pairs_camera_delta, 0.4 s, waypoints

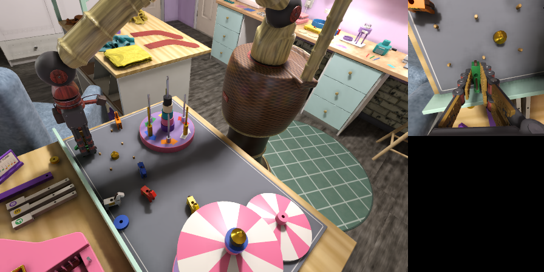R -388 35 720, -11 71 70, 54 63 -56, 17. Camera 618, 12 -71 -70

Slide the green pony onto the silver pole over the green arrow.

position x=+10 y=-62 z=-58 rotation rx=+0.1 ry=-0.4 rz=-0.4 grip=-6
